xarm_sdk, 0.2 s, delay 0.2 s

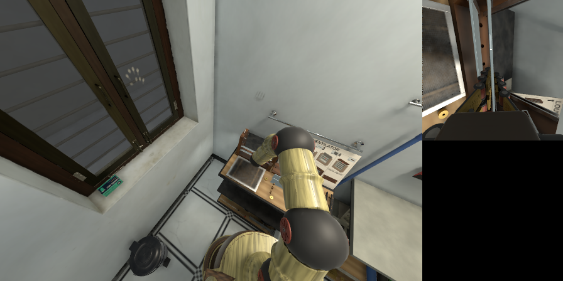R 725 -24 145, 66 -25 -71, 66 -25 70, 5. Base. Camera 56 209 1052, 62 14 -77, 22 -97 0
arm.set_servo_cartesian([725.4, -24.2, 145.2, 135.2, 0.1, 69.4])
arm.set_gripper_position(29)
base.move(0.0, 0.0, 0.0)

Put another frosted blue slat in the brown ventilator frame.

arm.set_servo_cartesian([724.5, -23.3, 146.0, 135.1, 0.1, 69.5])
arm.set_gripper_position(129)
base.move(0.1, 0.1, 0.0)
